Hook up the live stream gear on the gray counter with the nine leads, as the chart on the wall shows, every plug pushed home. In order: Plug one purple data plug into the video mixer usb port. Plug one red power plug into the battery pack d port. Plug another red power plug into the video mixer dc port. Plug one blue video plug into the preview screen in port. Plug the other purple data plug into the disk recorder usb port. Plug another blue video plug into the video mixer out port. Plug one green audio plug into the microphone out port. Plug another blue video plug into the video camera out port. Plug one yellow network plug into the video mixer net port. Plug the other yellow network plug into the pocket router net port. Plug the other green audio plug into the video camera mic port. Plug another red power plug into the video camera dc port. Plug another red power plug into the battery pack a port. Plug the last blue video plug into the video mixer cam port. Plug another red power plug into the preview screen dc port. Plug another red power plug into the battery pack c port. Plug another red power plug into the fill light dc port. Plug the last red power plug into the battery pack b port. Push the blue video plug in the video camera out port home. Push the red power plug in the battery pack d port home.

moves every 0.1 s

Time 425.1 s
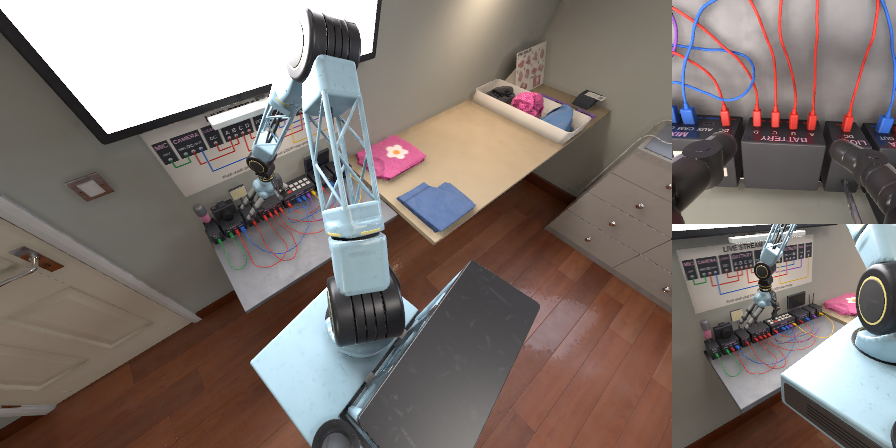C554 R428705426489598517419500442080t500447676i530625657m500550678r470625657e493545379

Re492493492
hold
hold
hold
R490506493499499500500t500503500m500497500
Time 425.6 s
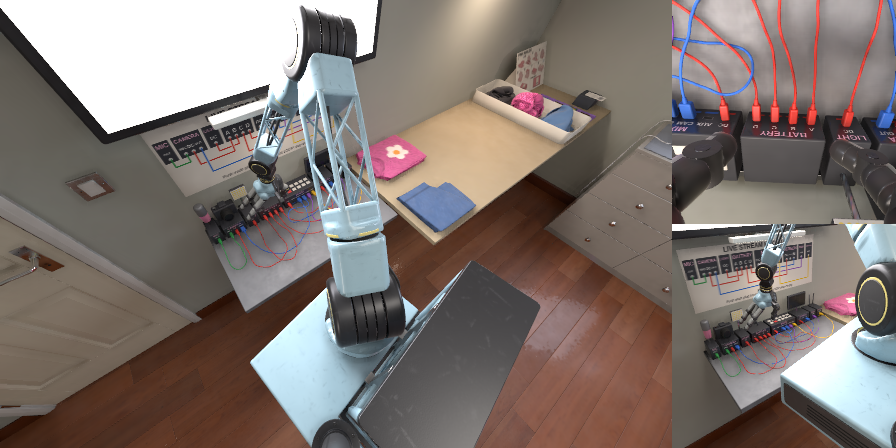C554 R428705427487597518419500442080t500447676i530625657m500550678r470625657e491543377

R480513486498499500500t500506496m500493495
R469520480496498500500t500510491m500490490
R465522478494498500500t500512486m500489485
R464524477493497501500t500511484m500490486
R463525477492497501500t500511489m500490491
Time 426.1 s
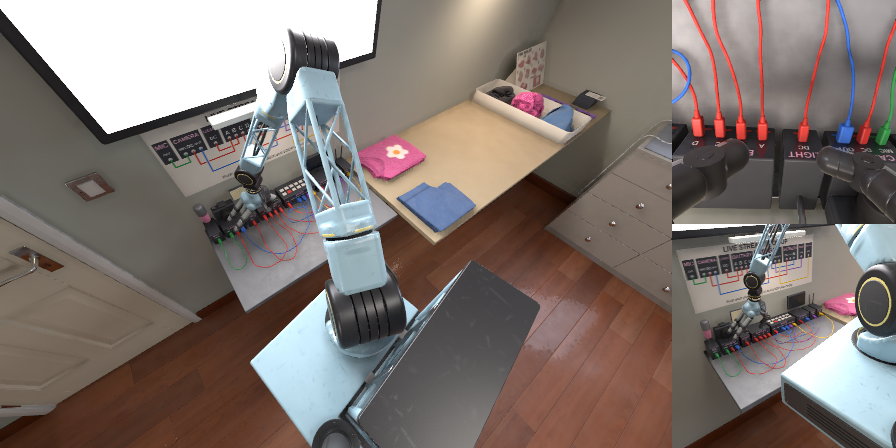C555 R412716416486599509421495439049t500462662i530625657m500535662r470625657e482552382

R463526477491497501500m500490496
R464526478491497500500m500490499
R469526481492497500500t500503500m500489500
R472525484494497501500t500503501m500490500
R479523490t500505502m500495500
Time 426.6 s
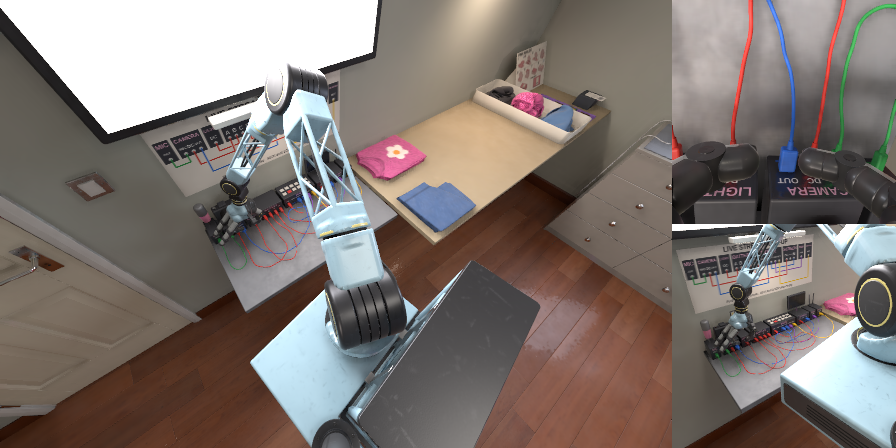C554 R396729406486599495424486436027t500469658i530625657m500520660r470625657e476570391

R485520495t500507501m500496500
R492512498t500509500
Rt500504500
R501500501500500500500t500504500
Rt500504500
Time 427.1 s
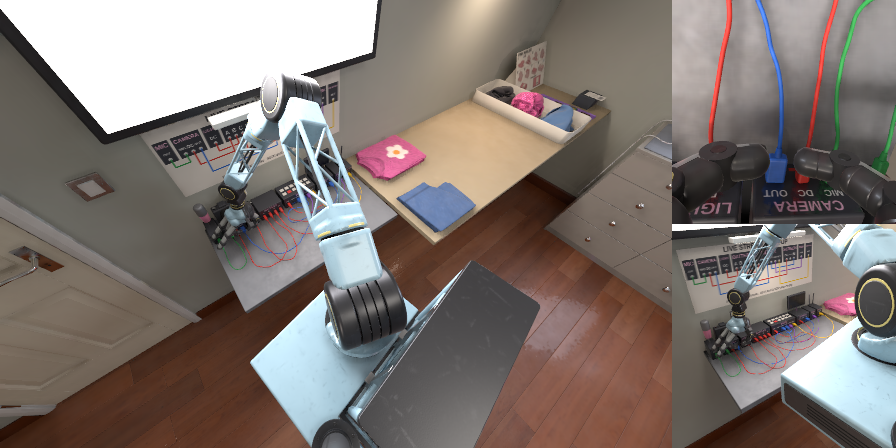C554 R392733406486599495424486436017t500477659i530625657m500518660r470625657e472575392

Rt500502498i500498502m500496498r500498502
R499504501t500502499i500500501m500500499r500499500
R499512503t500501499m500501500
R498518504m500502501
R498517502t500501500r500505496
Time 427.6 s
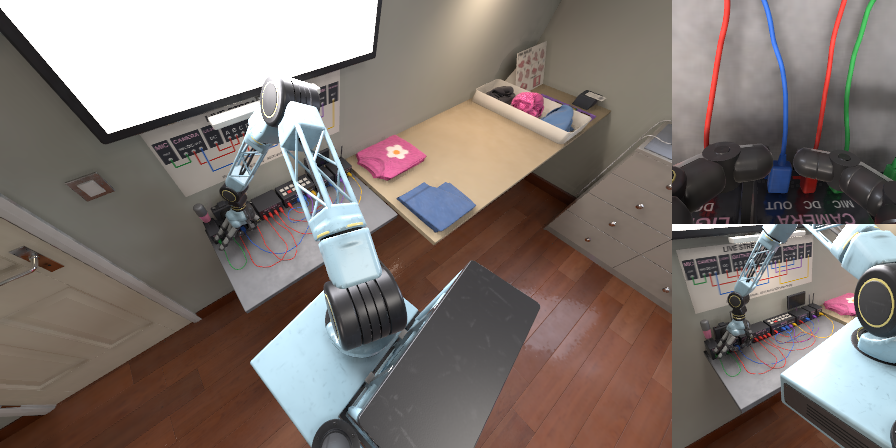C555 R392738407486599495424486436015t500479658i530624658m500517660r470620662e471578393

R498510500r500505496
Ri500501499
R499501500
Rt500500501
Ri500502498
Rt500501501i500502498m500498500
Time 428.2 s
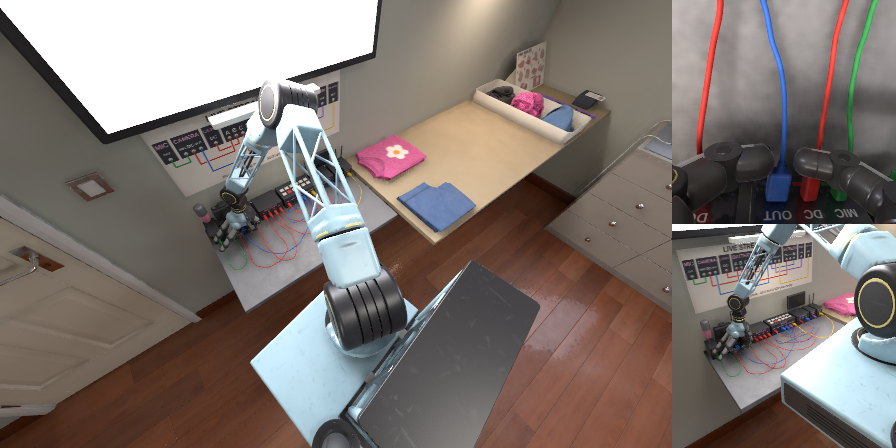C554 R392740406486599495424486436014t500480658i530623659m500518660r470625657e469580393

Rt500505500m500495500
Ri500502498
Rt500505500m500495500
Rt500504500m500495500
Rt500504500m500495500
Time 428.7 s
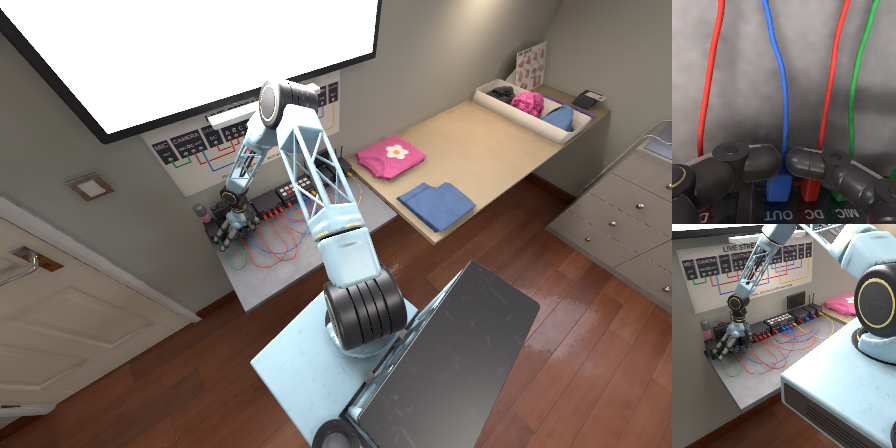C554 R392740407486599495424486436001t500486658i530622659m500511660r470625657e470580393

Rt500504500m500495500
Rt500504500m500495500
Rt500501499m500497499
Rt500503497i500500499m500494496r500498502
Rt500504497i500498501m500493496r500496504
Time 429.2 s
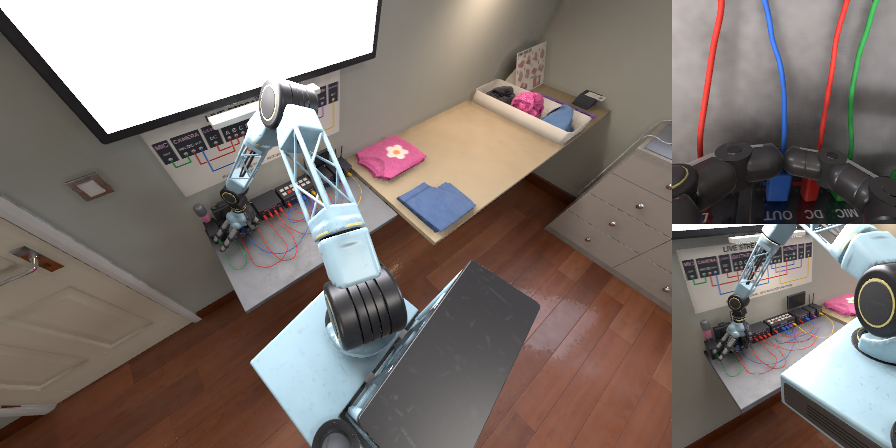C554 R392740406486599495424486436000t500487658i530620661m500509660r470624658e470580393

Ri500498502r500495504
Rm500494497r500496504
Ri500502499r500497503
Rr500495503
Rr500497502
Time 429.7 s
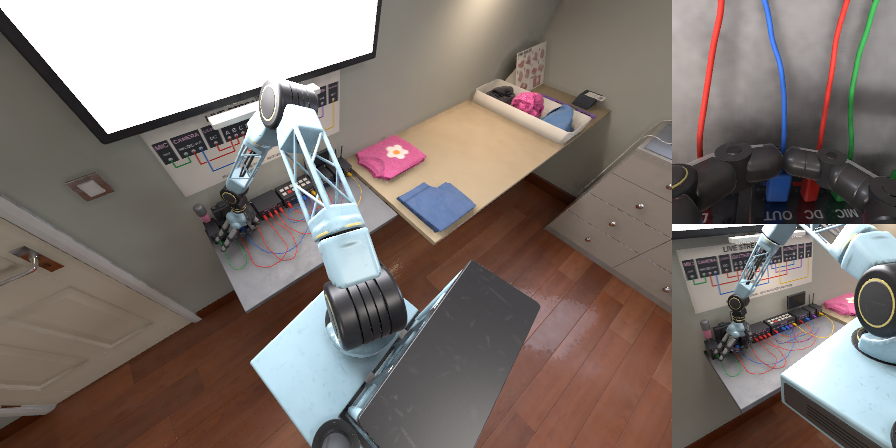C554 R392740407486599495424486436000t500487658i530618663m500509660r470616665e470580393

R499500501i500499501r500499500
R498499504i500498502r500504497
R496499506
R495498507i500500499
R494498507r500503497
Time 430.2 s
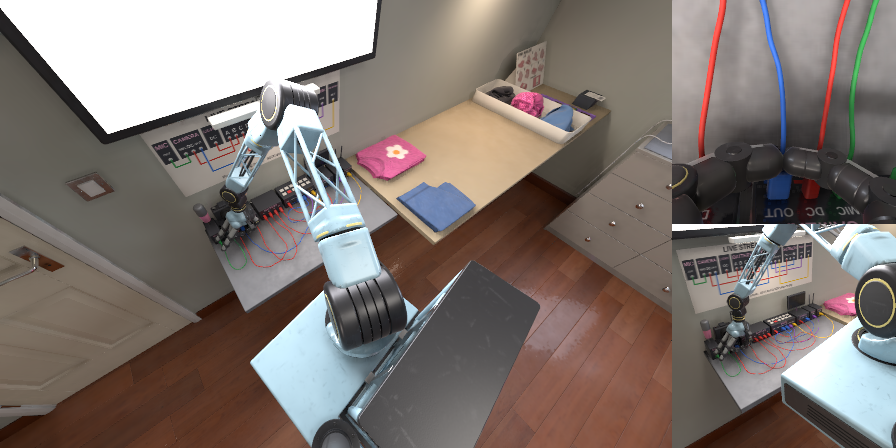C554 R391740407486599495424486436000t500487658i530616664m500509660r470617664e470581394

R493499507i500501499r500502498
R493500508i500498501r500502498
R493500508
R493499509
hold
R492499509
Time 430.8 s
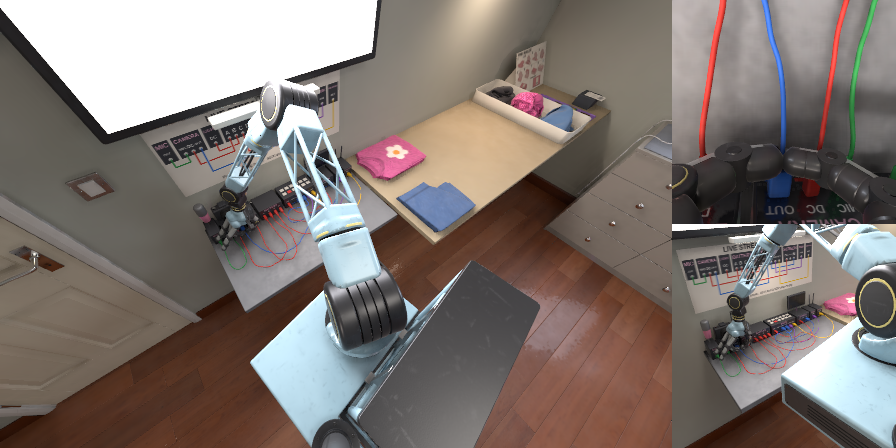C554 R391739408486599495424486437000t500487658i530614665m500508660r470614666e470581394

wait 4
R492499509
hold
hold
hold
R491499509
hold
hold
R495499505
R498498501
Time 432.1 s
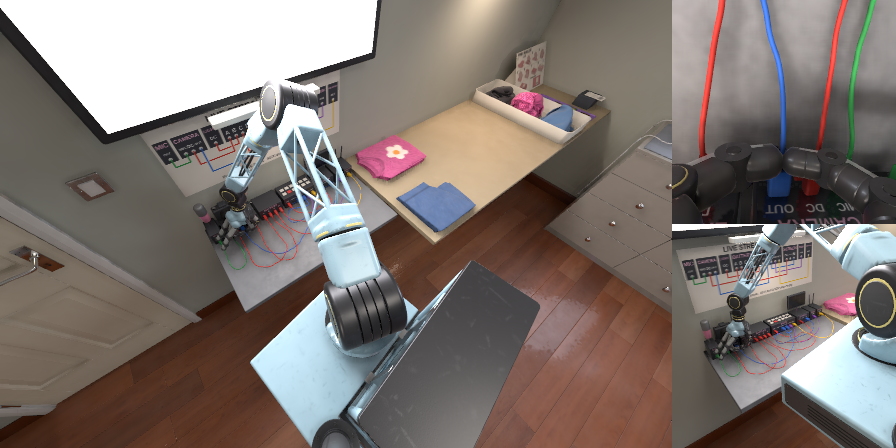C554 R391739408486599495424486437000t500487658i530614665m500508660r470614666e469580394

R500498499
R501499498
R501499498
hold
Rt500505497i500498502m500493496r500503497
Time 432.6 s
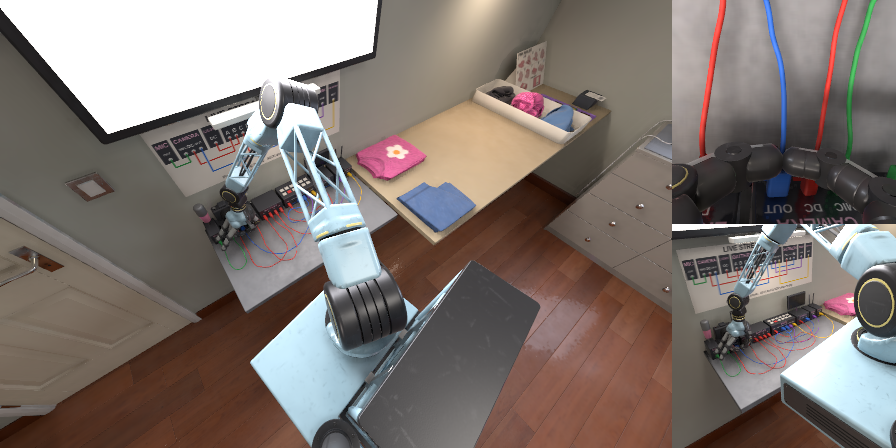C554 R392739407486599495424486436000t500487659i530614665m500508660r470614666e470579393

Rt500506497i500497503m500492496r500503498
R501500499t500506496i500496503m500491495r500503498
Rt500505497i500498501m500493496
Rt500501498i500505496m500499498r500505496
Rt500495499i500512491m500506499r500505495
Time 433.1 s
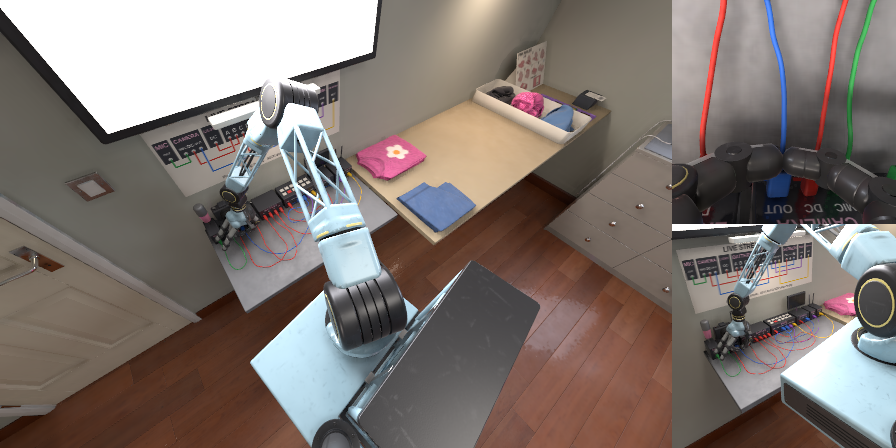C554 R392739407486599495424486436000t500487658i530613666m500508660r470617663e470580393

Rt500494500i500512491m500509500r500506495
Rt500493500i500509493m500509501r500507494
Rt500496500m500505501
hold
hold
R500499499
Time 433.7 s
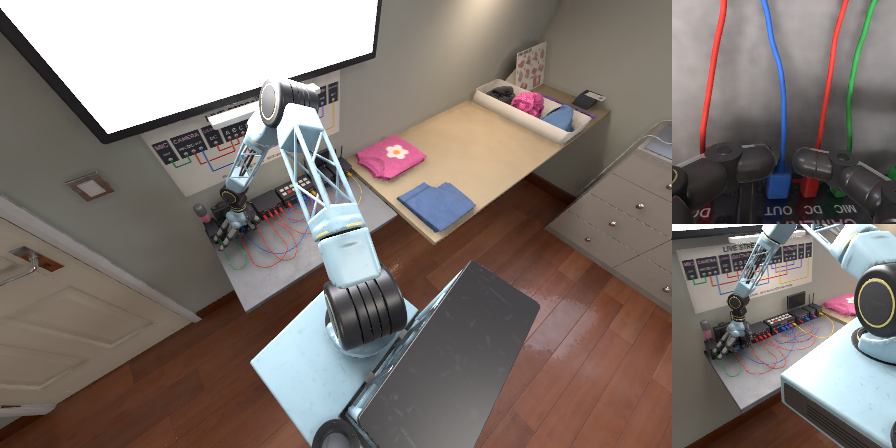C554 R392739407486599495424486436012t500481658i530625657m500517660r470624657e470579393

R501499499
R501496498
R502491498
R503486496
R504482494
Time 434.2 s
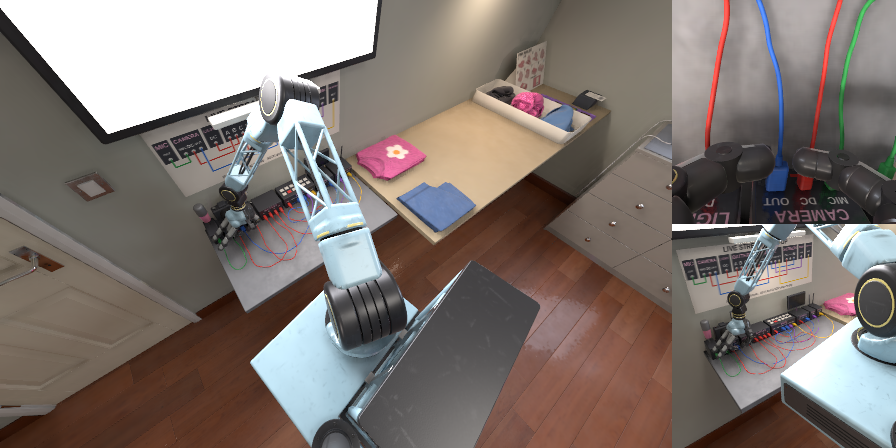C554 R393735405486599495424486436013t500481658i530625657m500517660r470625657e471576392

R504484495
R502490498
hold
hold
R512497508
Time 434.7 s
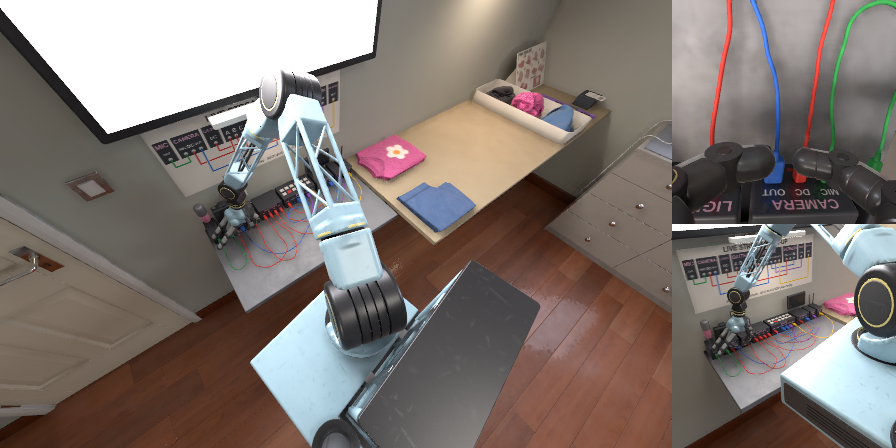C554 R394731404486599495424486436013t500481658i530625657m500517660r470625657e473572391

R524493517
R536491526
R540492529
R542494531
R543495532
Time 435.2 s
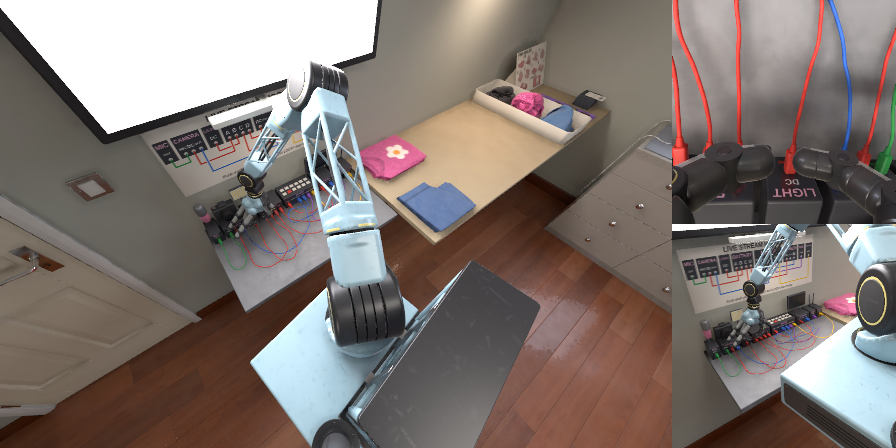C554 R412728418486599495424486436013t500481658i530625657m500517660r470625657e488570394

R544498532e544505510
R543502531
R539506529
R533509527
R523513521
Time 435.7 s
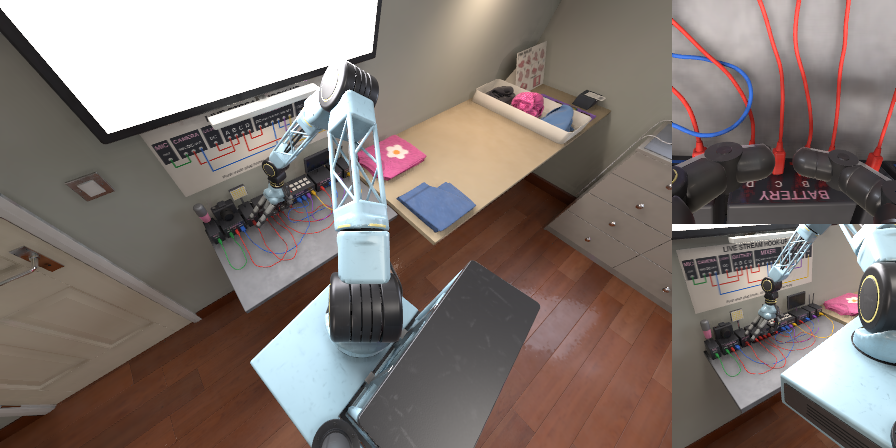C554 R431730433486599495424486436013t500481658i530625657m500517660r470625657e507574399

R515515517500501500500
R506511510
hold
hold
R500499499
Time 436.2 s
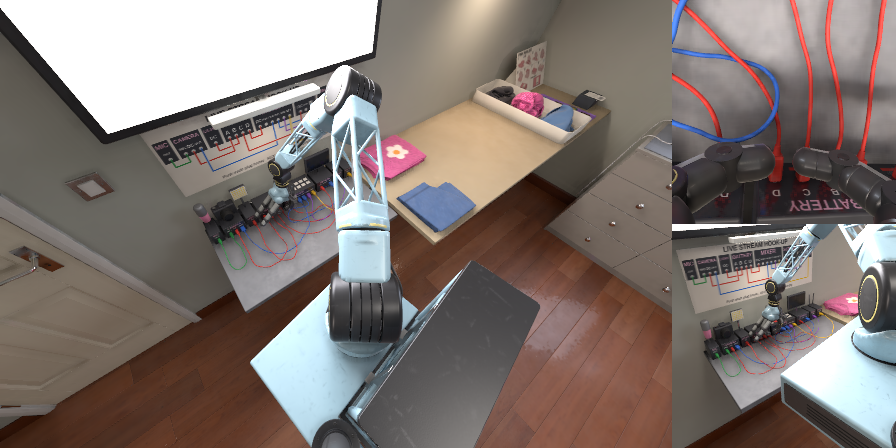C554 R434733436486599495424486437013t500481658i530625657m500517660r470625657e510579401

hold
R497500497501500499500t500504500m500496499
R491500493502501498500t500505500m500495499
R486501489503501497500t500505500m500495500
R485502488503502496500t500504500m500495500
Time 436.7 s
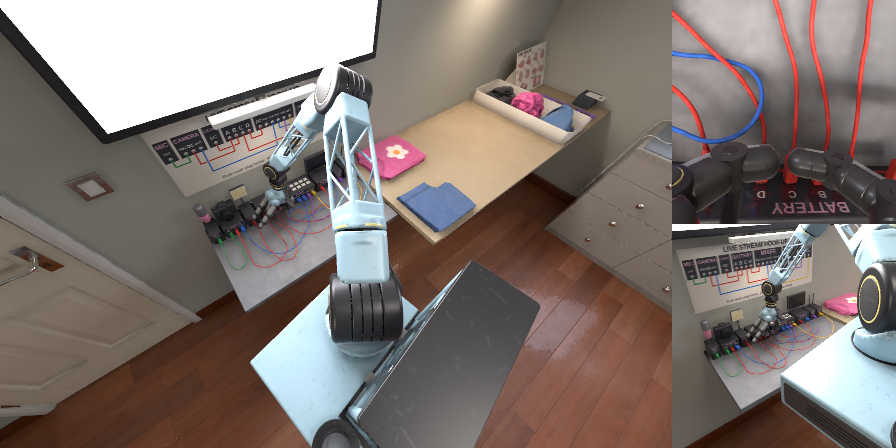C554 R431734433488599498423490437004t500485658i530625657m500512660r470625657e504576399

R489501491503501496500t500504500m500496500
R495500495m500495500
Rt500504500
Rt500499500m500499500
Rt500503498i500499501m500495497r500499501
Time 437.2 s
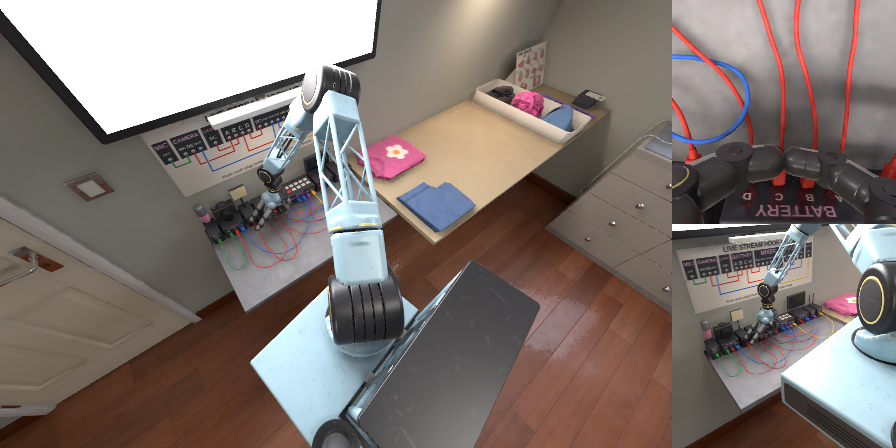C555 R428734431491600500422493438000t500488658i530625657m500509661r470625657e496573397

Rt500502499i500503497m500496498r500503497
Rt500502499m500497498
hold
Ri500503497r500503497
Ri500503497
Rr500503497
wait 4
R499505500500501500500
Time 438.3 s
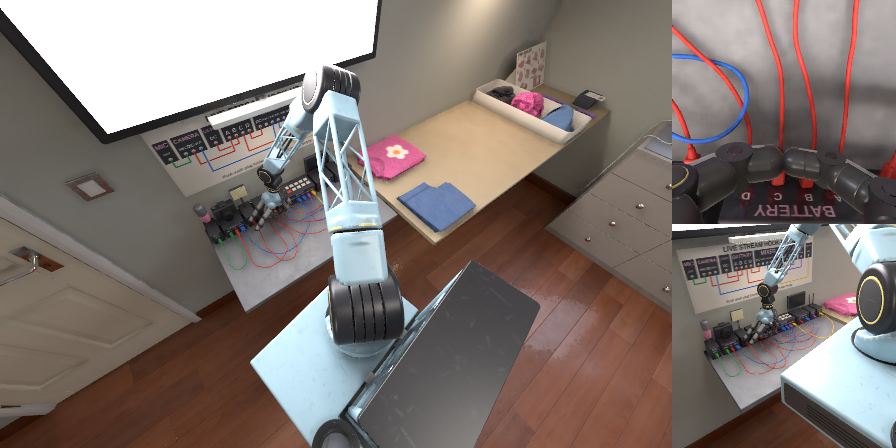C554 R428734431491600500422493438000t500488658i530627655m500508660r470627655e496573397

R499511500
R498513500
R498511501
R498506502
R499503503
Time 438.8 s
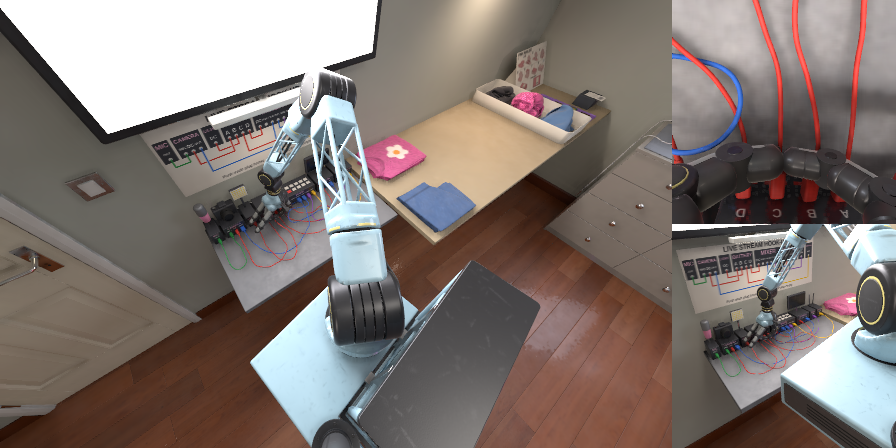C554 R428739432491600500422493438000t500488657i530627655m500508660r470627655e494577399

R499501503
hold
Rm500497499
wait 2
R499501501
R498501503
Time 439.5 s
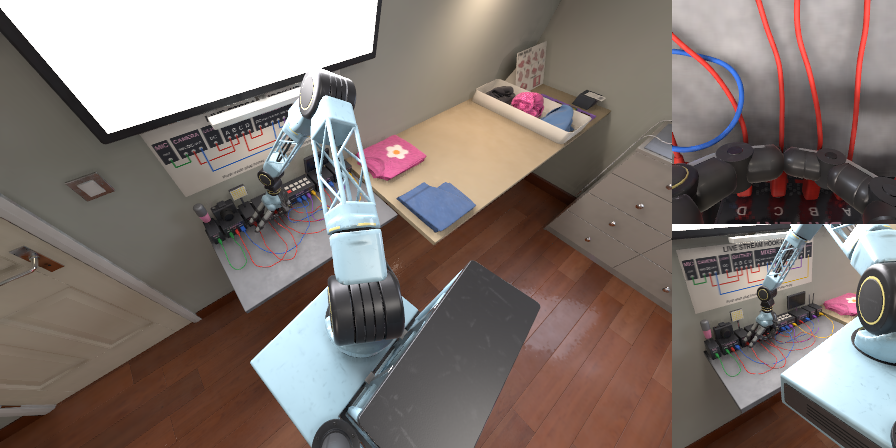C554 R427739433491600500422493438000t500488657i530627655m500508660r470627655e494578399

R496501505
R496501506
R496501505
R495501505
R495500505
R494500506
